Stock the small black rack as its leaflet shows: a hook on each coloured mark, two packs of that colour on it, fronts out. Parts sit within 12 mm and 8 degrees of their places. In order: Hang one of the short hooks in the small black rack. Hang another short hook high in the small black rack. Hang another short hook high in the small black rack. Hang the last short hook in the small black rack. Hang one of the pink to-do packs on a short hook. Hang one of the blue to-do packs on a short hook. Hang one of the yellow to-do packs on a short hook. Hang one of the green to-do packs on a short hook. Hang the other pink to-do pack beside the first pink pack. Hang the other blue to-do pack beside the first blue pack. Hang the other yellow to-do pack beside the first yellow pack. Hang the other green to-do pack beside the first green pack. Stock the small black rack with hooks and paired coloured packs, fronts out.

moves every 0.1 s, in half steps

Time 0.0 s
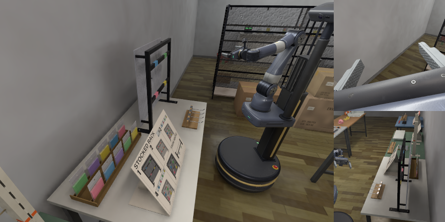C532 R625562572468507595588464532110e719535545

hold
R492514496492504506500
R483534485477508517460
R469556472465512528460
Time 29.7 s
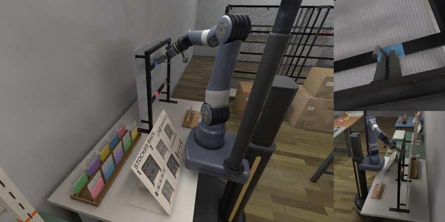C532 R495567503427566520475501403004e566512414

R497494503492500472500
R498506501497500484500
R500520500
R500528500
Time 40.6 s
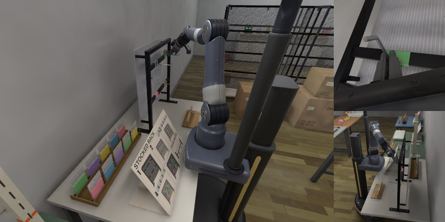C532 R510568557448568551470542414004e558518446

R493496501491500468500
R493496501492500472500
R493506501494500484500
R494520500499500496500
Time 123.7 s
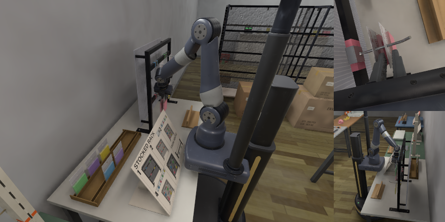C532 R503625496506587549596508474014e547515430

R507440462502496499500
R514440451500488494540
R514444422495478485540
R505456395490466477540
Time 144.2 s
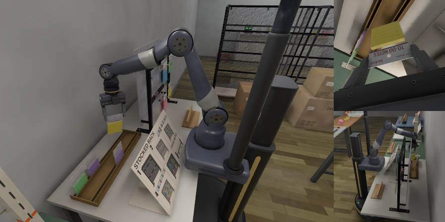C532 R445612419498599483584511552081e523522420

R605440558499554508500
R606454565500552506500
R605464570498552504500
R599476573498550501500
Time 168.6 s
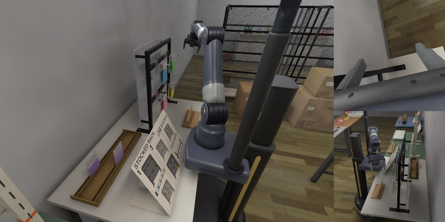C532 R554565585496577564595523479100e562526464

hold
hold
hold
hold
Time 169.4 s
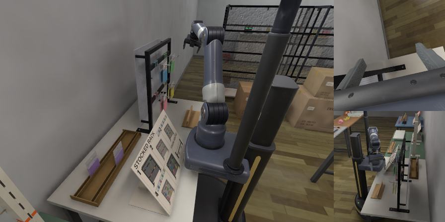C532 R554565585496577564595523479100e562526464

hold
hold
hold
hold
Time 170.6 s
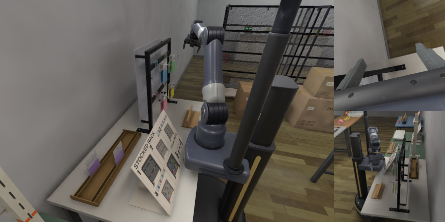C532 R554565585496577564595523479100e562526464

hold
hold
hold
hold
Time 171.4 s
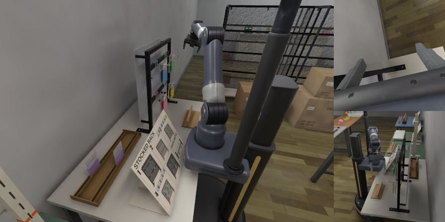C532 R554565585496577564595523479100e562526464

hold
hold
hold
hold
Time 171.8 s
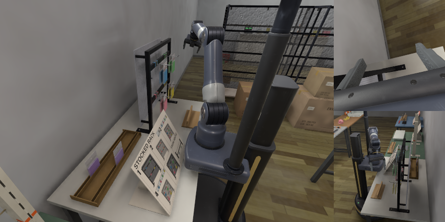C532 R554565585496577564595523479100e562526464

hold
hold
hold
hold
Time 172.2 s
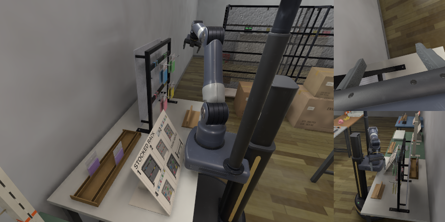C532 R554565585496577564595523479100e562526464

done
